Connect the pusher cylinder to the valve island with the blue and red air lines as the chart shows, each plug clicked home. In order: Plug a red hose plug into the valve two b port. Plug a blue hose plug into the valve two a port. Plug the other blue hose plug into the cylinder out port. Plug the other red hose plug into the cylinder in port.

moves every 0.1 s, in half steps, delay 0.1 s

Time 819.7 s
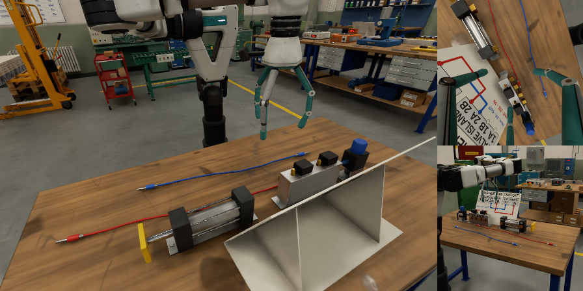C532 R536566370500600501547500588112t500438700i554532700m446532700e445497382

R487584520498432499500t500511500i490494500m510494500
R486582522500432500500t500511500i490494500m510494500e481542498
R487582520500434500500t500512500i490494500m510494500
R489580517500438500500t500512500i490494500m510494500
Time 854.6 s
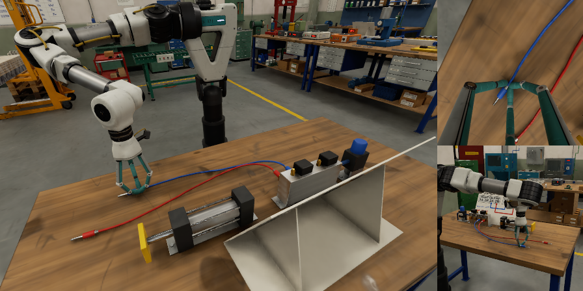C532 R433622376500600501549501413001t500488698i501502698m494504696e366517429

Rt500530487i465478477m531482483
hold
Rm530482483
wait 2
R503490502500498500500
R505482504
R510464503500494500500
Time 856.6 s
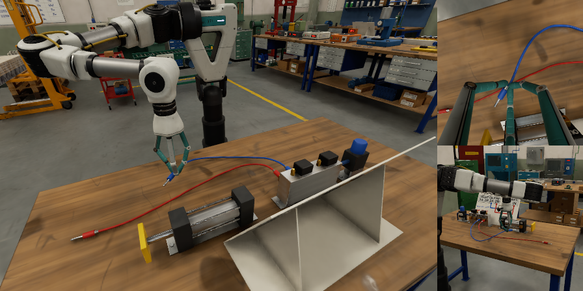C532 R471605378500600500597500475001t500488698i500502698m494504696e387523405

R610492508498434499500
R608494507498434499500e583508448
R604496506498438499500
R590502501500448500500
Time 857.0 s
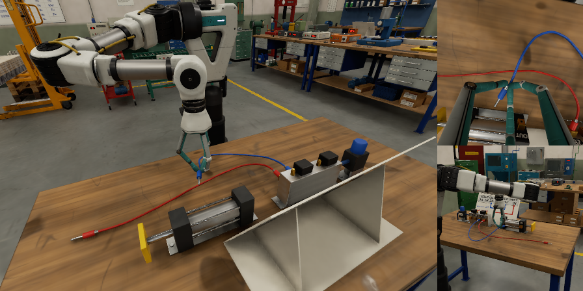C532 R490605379500600500599500515001t500488698i500502698m494504696e403525395

R575510494500458500500
R551518489498474499500
R532520484498486499500
R515518487
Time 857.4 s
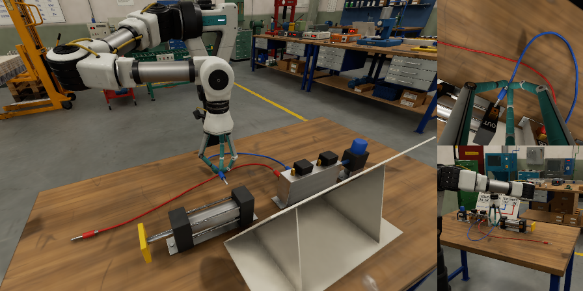C532 R502607377500600500592500538001t500488698i500502698m494504696e413527391

R507512490
R505506496
hold
hold
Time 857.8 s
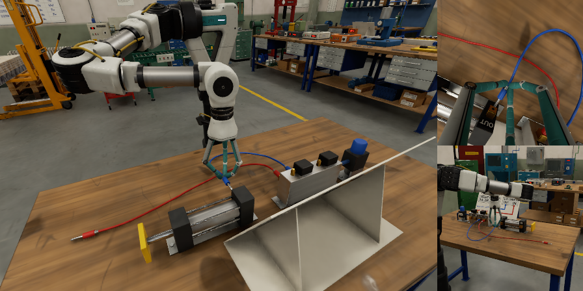C532 R504609375500600500592500539001t500488698i500502698m494504696e414528391

hold
R501498498500496500500
R502500494500494500500
R505500486500494500500
R508500483500494500500
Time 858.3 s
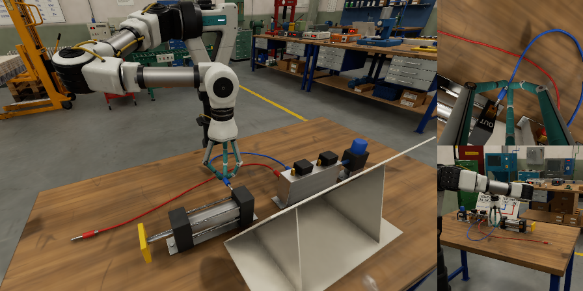C532 R504610375500600500591500541001t500488698i500502698m494504696e414528390

R509498482
R508498486
hold
hold
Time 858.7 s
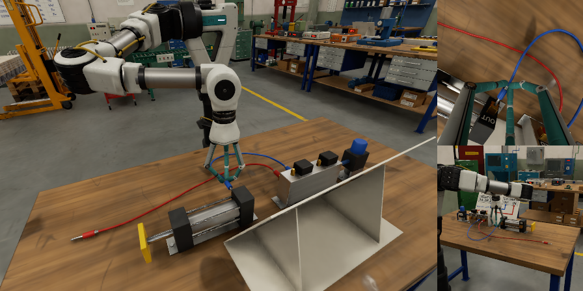C532 R505610371500600500590500543001t500488698i500502698m494503696e416528390

hold
hold
R503498500
R505498494
R507496488
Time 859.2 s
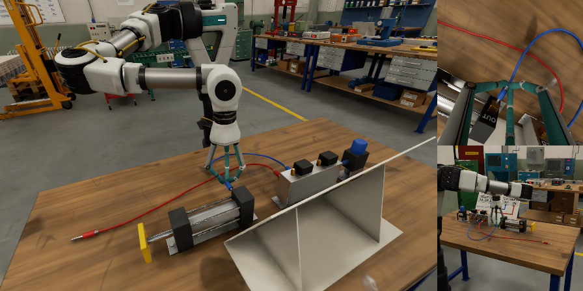C532 R505610371500600500590500543001t500488698i500502698m494503696e416528390

R511496483
R513496477t500534484i461476473m535479479
R515496471t500538481i456473468m540477475
R513496473t500542478i452471463m544474470
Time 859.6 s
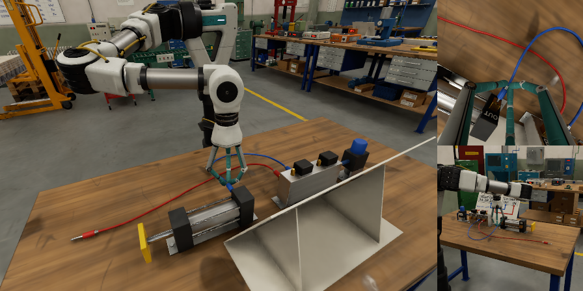C532 R506610369500600501590500543001t500488698i500502698m495503695e418529389

R514494468i452471462
R516494467
R514496468
R510496480
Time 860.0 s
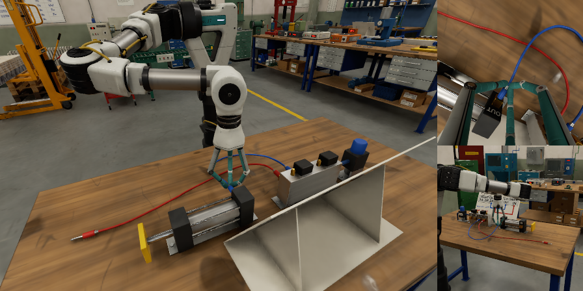C532 R507610366500600502590500543000t500488698i500502698m495503695e420528388

hold
hold
R508496486
R504496491
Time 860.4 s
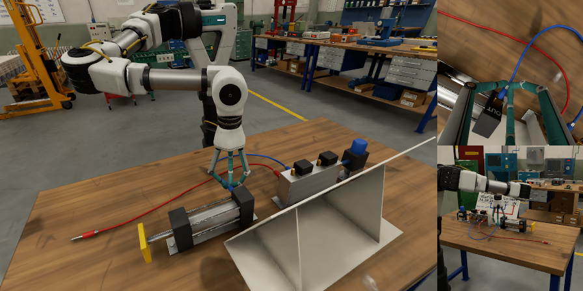C532 R508610366500600501590500543000t500488698i500502698m495504695e421529388

R502496497
R500496503
R500496507
R498496509
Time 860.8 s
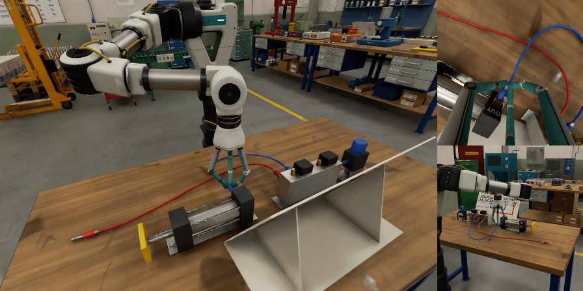C532 R507610366500600501590500543000t500488698i500502698m495503695e419529389

hold
Rt500539480i455472466m540477474
Rt500532485i463477475m532481481
Rt500534484i461476473m535480480
Rt500538481i456473468m539477475
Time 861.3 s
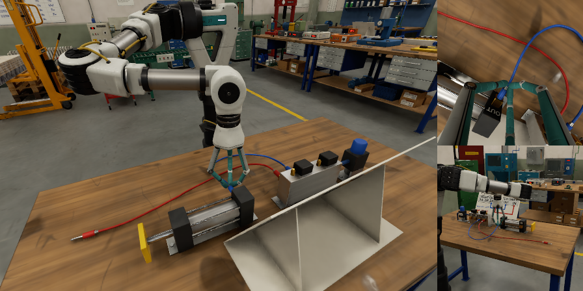C532 R507610366500600500590500543000t500488698i500502698m495503695e418529389

Rt500540480i455472466m541477473
Rt500529487i468480478m530483483
Rt500507497i496496495m506497498
R499496504t500491501i517508501m488507503
Rt500489502i521510502m486508504
R500490507t500488502i523510503
R498484506t500496501i508504502
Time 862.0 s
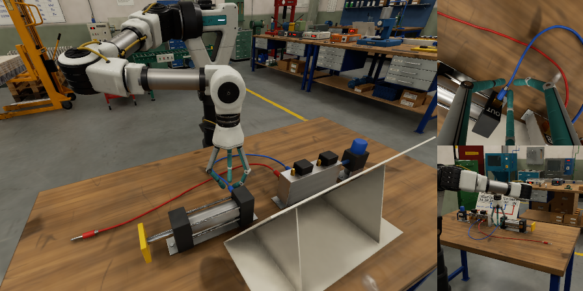C532 R507610367500600500590500543032t500477700i520511699m481511699e418528389

R495470506500502500500i500501500e491480498
R489458504500504500500t500502500i497499500
R473452499500514500500
R450454492500526500500
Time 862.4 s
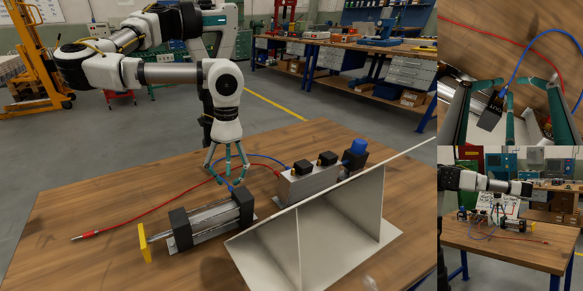C532 R505604367501600500592500540033t500477700i520512699m480511700e416525389

R420464479502542501500
R398474469502552501500
R382484463500560500500
R375488459500564500500
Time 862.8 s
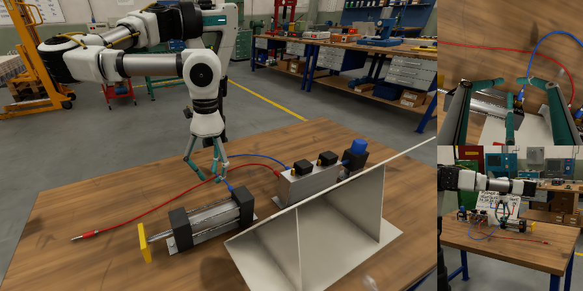C532 R489599362500600500599500513033t500478700i520512699m480511700e403522394

R372490460500566500500
R374490461502568501500e420478552
R378494462499568502500
R384498461499566502500
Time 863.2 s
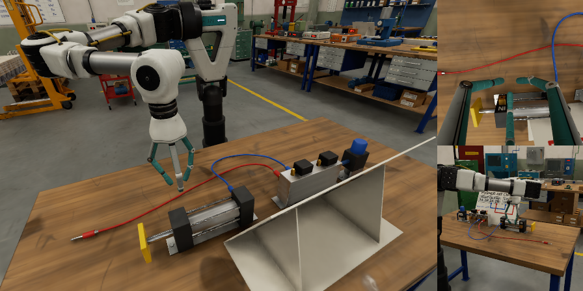C532 R466598354501600500596499472033t500478700i520512699m480511700e388519403

R390504463499566502500
R393510466500566500500
R396514468502566501500
R399516468500566500500
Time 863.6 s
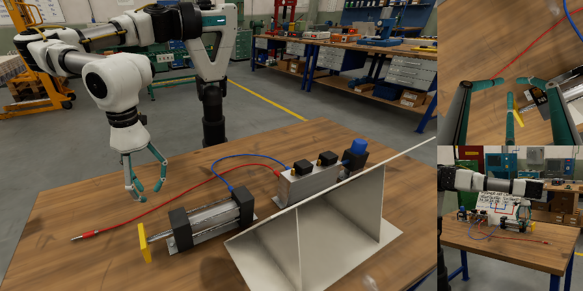C532 R447599348501600500578500437033t500478700i520512699m480511700e380518410

R402516467499566502500
R400518469499564502500
R402522473499554502500
R409530478499542502500e483494519
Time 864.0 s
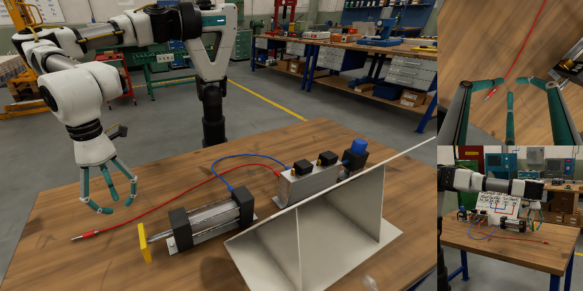C532 R429603342501600500548500412033t500478700i520512699m480511700e375517415

R421534482499526502500
R434534487500516500500
R452528493
R467520497
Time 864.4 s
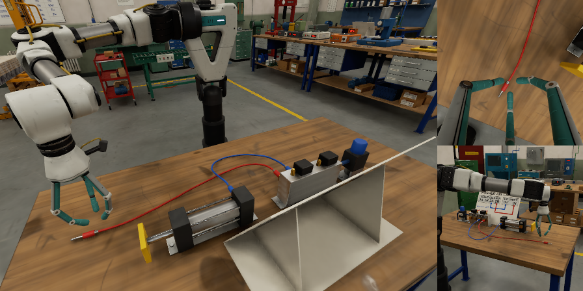C532 R417610339501600501536500407033t500478700i520511699m480511700e373517418

hold
hold
hold
hold
hold
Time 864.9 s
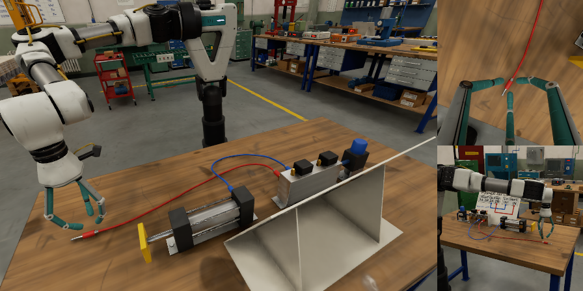C532 R415611338501600500536500407033t500478700i520511699m480511700e373517418

R502502501
R504510498499500502500
R506524495
R508534493499498502500
R506540495
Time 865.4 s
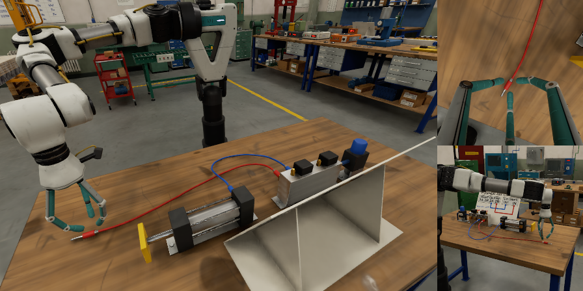C532 R415614337500600500536500407033t500478700i520511699m480511700e374519417

R506542495
R504534498
R503524500
hold
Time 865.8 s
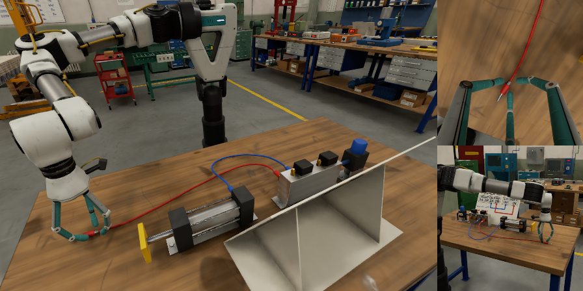C532 R416621336500600500537500407033t500478700i520511699m480511700e376521415

hold
hold
R500498503t500504500i498499500m503499500
Rt500506500i496497500m505497500
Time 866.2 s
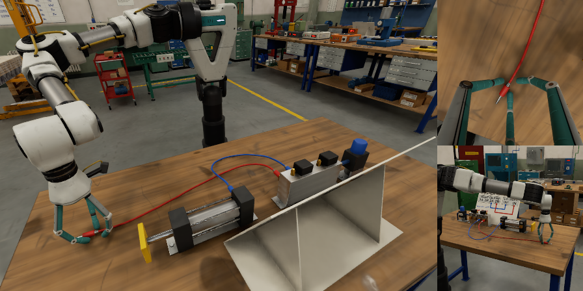C532 R416622336500600500537500407031t500479700i519511699m481511700e376521415

Rt500506500
R502500504t500506500i496497500m505497500
Rt500506500i496498500m505497500
Rt500501500i496498500
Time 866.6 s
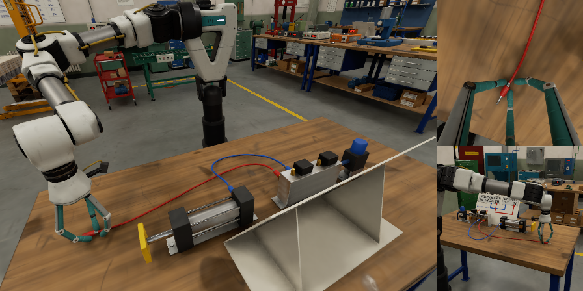C532 R416622336500600500537500407019t500485700i514508699m486509700e376521415

Ri496498500m505496499
Ri496498500m506496499
Ri496498500
Ri496498500m501499499
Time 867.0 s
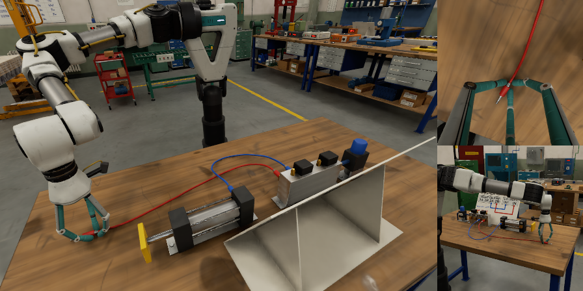C532 R416622336500600500537500407013t500485700i509505699m490507700e376521415

Ri496498500m499499500
Ri496497500
Ri496497500
Ri495497500
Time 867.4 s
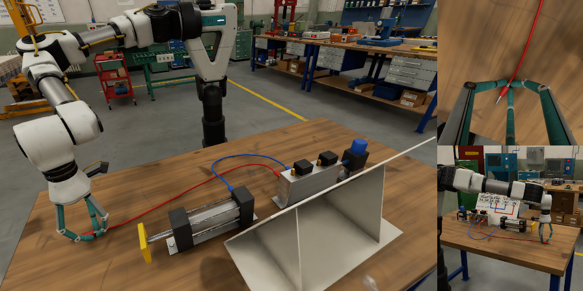C532 R416622336500600500537500407011t500484700i506504700m488507700e376521415

R500500503i495497500
Rt500510497i489493495m512493496
Rt500528488i469482481m532481483
Rt500543479i453472465m547472468
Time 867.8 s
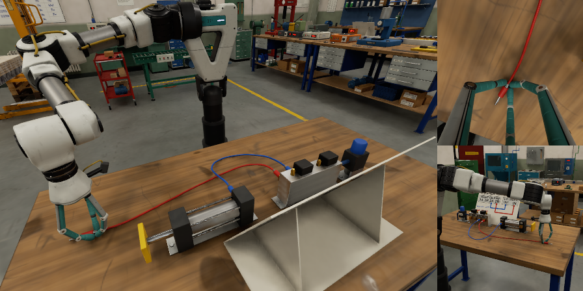C532 R416622336500600500537500407003t500487699i502502699m495505698e376521415

Rt500542478i452471464m545473468
Rt500534484i460476473m535478478
Rt500532486i463478476m532480481
R502496504
